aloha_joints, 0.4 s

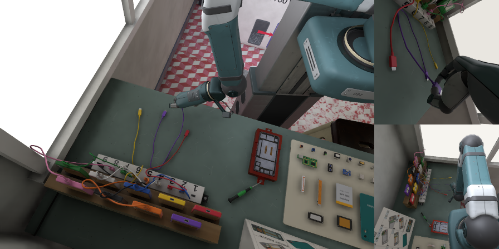R joints 100 78 123 -70 -30, -13 -392 854, -34 -20 -92, 24 -96 12, 4, tips 18 33 106, 18 59 109, 7 45 63. Torso joints 863. Base. Camera 437 -427 1599, -45 7 -89, 1 100 7
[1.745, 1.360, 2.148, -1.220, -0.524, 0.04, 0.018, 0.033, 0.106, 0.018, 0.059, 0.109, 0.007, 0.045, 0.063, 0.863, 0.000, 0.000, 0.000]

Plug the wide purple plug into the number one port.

[1.681, 1.309, 2.278, -1.261, -0.175, 0.00, 0.018, 0.040, 0.102, 0.020, 0.049, 0.103, 0.007, 0.045, 0.062, 0.863, 0.000, 0.000, 0.000]
